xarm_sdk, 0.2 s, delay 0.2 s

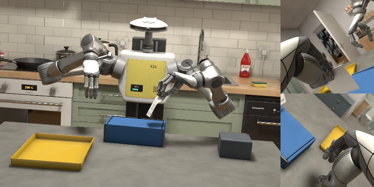R 684 -201 170, 0 0 -100, 99 17 0, 39, tips 14 23 134, 24 78 135, 7 79 135, -11 80 132. L 761 93 208, 22 -65 -72, -23 69 -69, 0, tips 17 -44 134, 26 -54 135, 6 -57 135, -11 -51 131. Base. Camera 2516 91 559, -98 -5 -20, -6 100 6
right.set_servo_cartesian([683.7, -200.5, 169.5, 179.9, -0.2, 99.6])
right.set_gripper_position(321)
right.move_thumb(14.1, 23.1, 134.0)
right.move_index(24.4, 78.2, 135.4)
right.move_middle(6.5, 78.7, 134.8)
right.move_ring(-11.2, 79.6, 131.6)
left.set_servo_cartesian([760.5, 92.7, 207.8, -136.3, 0.2, -161.5])
left.set_gripper_position(0)
left.move_thumb(17.4, -43.5, 133.6)
left.move_index(25.5, -53.5, 135.3)
left.move_middle(6.2, -57.2, 134.8)
left.move_ring(-11.2, -51.4, 131.4)
base.move(0.0, 0.0, 0.0)

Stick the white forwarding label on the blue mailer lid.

right.set_servo_cartesian([683.7, -201.6, 169.3, 179.9, -0.3, 99.6])
right.set_gripper_position(320)
right.move_thumb(14.5, 23.7, 134.0)
right.move_middle(6.5, 78.8, 134.7)
right.move_ring(-11.4, 79.4, 131.3)
left.set_servo_cartesian([754.1, 2.0, 199.9, -136.3, 0.1, -181.3])
left.move_thumb(19.2, -61.3, 126.5)
left.move_index(22.3, -41.8, 130.5)
left.move_middle(6.1, -50.6, 131.6)
left.move_ring(-11.2, -52.0, 131.4)
base.move(0.1, -0.2, 0.0)
